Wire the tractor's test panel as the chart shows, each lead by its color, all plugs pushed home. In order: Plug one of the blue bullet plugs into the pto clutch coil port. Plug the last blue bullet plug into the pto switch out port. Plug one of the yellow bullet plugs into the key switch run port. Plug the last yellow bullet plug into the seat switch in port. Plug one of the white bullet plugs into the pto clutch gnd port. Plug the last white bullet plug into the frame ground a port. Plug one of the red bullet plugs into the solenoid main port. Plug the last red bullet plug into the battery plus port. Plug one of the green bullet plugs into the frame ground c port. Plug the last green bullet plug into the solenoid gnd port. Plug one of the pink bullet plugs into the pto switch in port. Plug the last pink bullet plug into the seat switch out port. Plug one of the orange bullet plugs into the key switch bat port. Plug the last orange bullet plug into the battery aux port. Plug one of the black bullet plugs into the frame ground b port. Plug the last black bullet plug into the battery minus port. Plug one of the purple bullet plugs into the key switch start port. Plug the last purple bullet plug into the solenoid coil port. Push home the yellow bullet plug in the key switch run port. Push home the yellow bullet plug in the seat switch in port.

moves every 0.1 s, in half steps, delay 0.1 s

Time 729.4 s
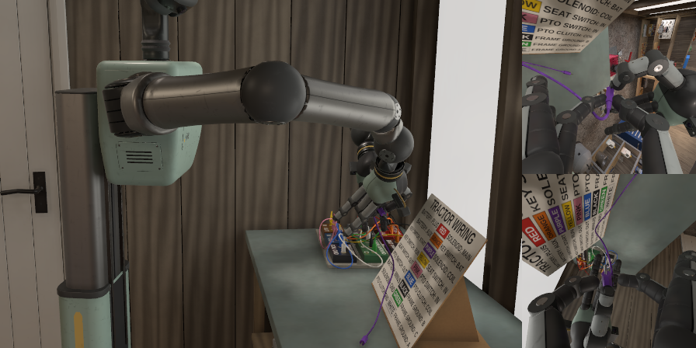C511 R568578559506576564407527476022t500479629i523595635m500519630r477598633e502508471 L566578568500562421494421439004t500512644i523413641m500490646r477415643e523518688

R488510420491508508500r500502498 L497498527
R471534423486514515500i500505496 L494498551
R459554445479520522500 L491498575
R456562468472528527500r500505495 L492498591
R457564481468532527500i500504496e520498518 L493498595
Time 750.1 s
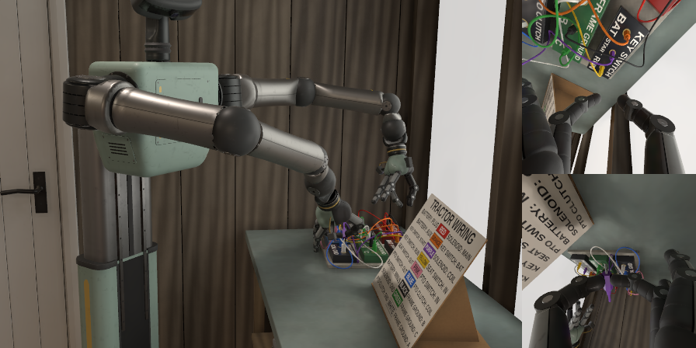C511 R557611623535577554406527523005t500486629i523580644m500509631r477580644e485530530 L610603682511593466591505542022t500521645i523399631m500481647r477397629e530519723

L452492453495556489500
L452492453494562487500
L455492456491564487500
L458494456489564484500
L460494460487564482500
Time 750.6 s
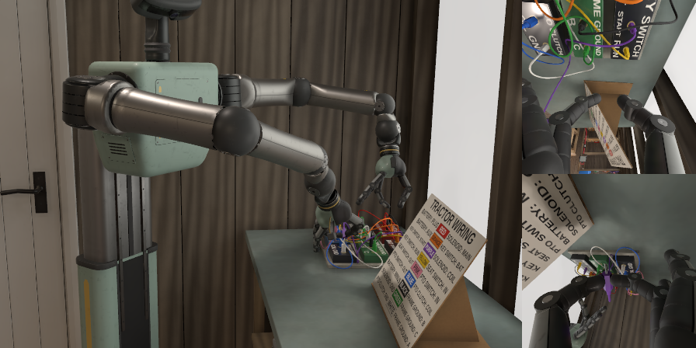C511 R557611623535577554406527523005t500486629i523580644m500509631r477580644e485530530 L598601669500590456599493487022t500521645i523399631m500481647r477397629e528519725

L459492463485564481500
L461492461484564480500
L461494461481564477500
L464494462481562477500
L462496463480560475500
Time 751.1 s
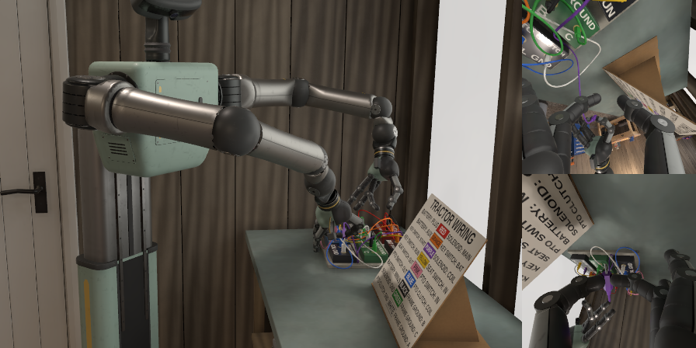C511 R557611623535577554406527523005t500486629i523580644m500509631r477580644e485530530 L587600658487583445567467433022t500521645i523399631m500481647r477397629e528520725

L461494461477560474500e505494497
L461494461476560473500
L463492460475558471500
L458496461473556472500
L459494458471554469500
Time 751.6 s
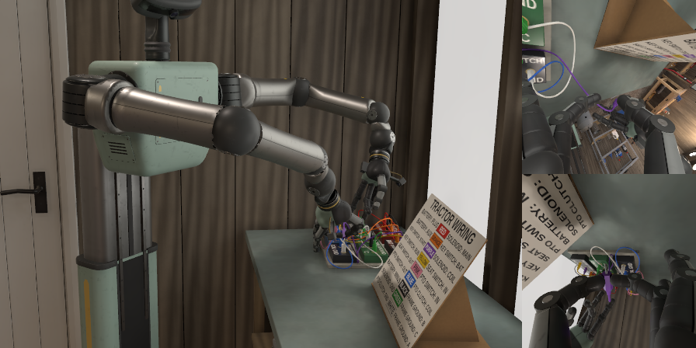C511 R557611623535577554406527523005t500486629i523580644m500509631r477580644e485530530 L577599648476575438518441422022t500521645i523399631m500481647r477397629e529519725

L454496459471552469500
L449500458471550469500
L440508456471546472500
L437518461473538475500
L441524471484522484500
